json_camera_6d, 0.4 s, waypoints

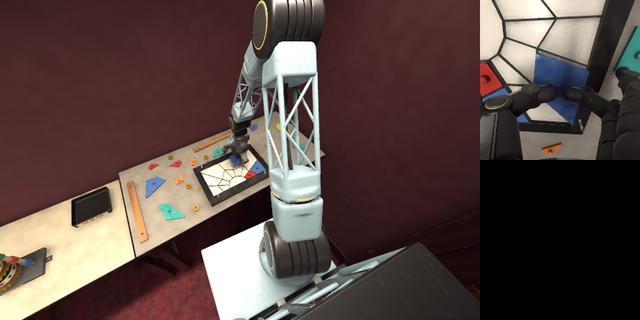R -11 -10 1033, -3 60 80, -59 -66 47, 7, tips 0 -17 157, 30 96 176, 0 13 160, -30 102 174. Base. Head -24 52. Camera 1706, 0 -62 -79
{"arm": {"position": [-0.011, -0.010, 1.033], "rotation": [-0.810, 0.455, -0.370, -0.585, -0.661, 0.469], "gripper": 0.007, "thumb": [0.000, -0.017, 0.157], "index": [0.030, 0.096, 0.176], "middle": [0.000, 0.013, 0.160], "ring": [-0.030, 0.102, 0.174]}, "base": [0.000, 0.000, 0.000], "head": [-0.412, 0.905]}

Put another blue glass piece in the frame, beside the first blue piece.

{"arm": {"position": [-0.012, -0.006, 1.039], "rotation": [-0.805, 0.466, -0.366, -0.592, -0.666, 0.455], "gripper": 0.000, "thumb": [0.000, -0.003, 0.150], "index": [0.030, 0.095, 0.176], "middle": [0.000, -0.009, 0.146], "ring": [-0.030, 0.108, 0.169]}, "base": [0.000, 0.000, 0.000], "head": [-0.413, 0.905]}
